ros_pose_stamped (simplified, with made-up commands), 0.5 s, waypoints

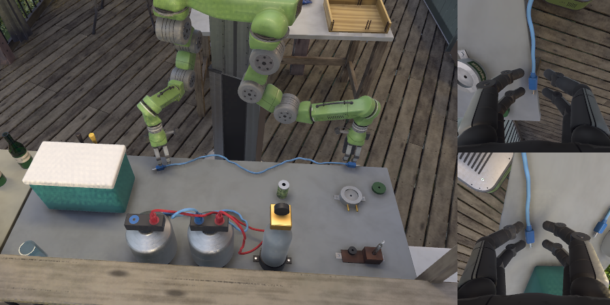R 403 -114 859, 19 20 -96, 70 65 28, 30, tips 18 -23 147, 18 22 147, -18 23 147, -18 -23 147. L 45 595 863, 13 2 -99, -96 -23 -13, 31, tips 18 24 147, 18 -23 147, -18 -23 146, -18 23 147. Base. Camera 1093 540 2033, -56 -28 -78, -44 90 -1
right_pose: {position: {x: 0.4034, y: -0.1141, z: 0.8593}, orientation: {x: 0.395, y: 0.908, z: 0.131, w: 0.047}}
right_gripper: {position: 0.0299}
right_thumb: {thumb_x: 0.0184, thumb_y: -0.0234, thumb_z: 0.1467}
right_index: {index_x: 0.0184, index_y: 0.0225, index_z: 0.1466}
right_middle: {middle_x: -0.0184, middle_y: 0.0225, middle_z: 0.1466}
right_ring: {ring_x: -0.0184, ring_y: -0.0225, ring_z: 0.1466}
left_pose: {position: {x: 0.0453, y: 0.5952, z: 0.8630}, orientation: {x: -0.783, y: 0.619, z: -0.046, w: 0.047}}
left_gripper: {position: 0.0310}
left_thumb: {thumb_x: 0.0184, thumb_y: 0.0236, thumb_z: 0.1469}
left_index: {index_x: 0.0184, index_y: -0.0234, index_z: 0.1465}
left_middle: {middle_x: -0.0184, middle_y: -0.0228, middle_z: 0.1465}
left_ring: {ring_x: -0.0184, ring_y: 0.0232, ring_z: 0.1466}
base: {forward: 0.0000, left: 0.0000, turn_left: 0.000}

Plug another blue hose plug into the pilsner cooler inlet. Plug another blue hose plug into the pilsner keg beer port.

right_pose: {position: {x: 0.3997, y: -0.1203, z: 0.8593}, orientation: {x: 0.376, y: 0.919, z: 0.112, w: 0.047}}
right_gripper: {position: 0.0301}
right_index: {index_x: 0.0184, index_y: 0.0233, index_z: 0.1469}
right_middle: {middle_x: -0.0184, middle_y: 0.0233, middle_z: 0.1469}
right_ring: {ring_x: -0.0184, ring_y: -0.0233, ring_z: 0.1469}
left_pose: {position: {x: 0.0464, y: 0.5951, z: 0.8640}, orientation: {x: -0.783, y: 0.618, z: -0.044, w: 0.048}}
left_gripper: {position: 0.0307}
left_thumb: {thumb_x: 0.0184, thumb_y: 0.0234, thumb_z: 0.1469}
left_index: {index_x: 0.0184, index_y: -0.0234, index_z: 0.1464}
left_middle: {middle_x: -0.0184, middle_y: -0.0227, middle_z: 0.1465}
left_ring: {ring_x: -0.0184, ring_y: 0.0236, ring_z: 0.1465}
base: {forward: -0.0007, left: 0.0004, turn_left: 0.000}
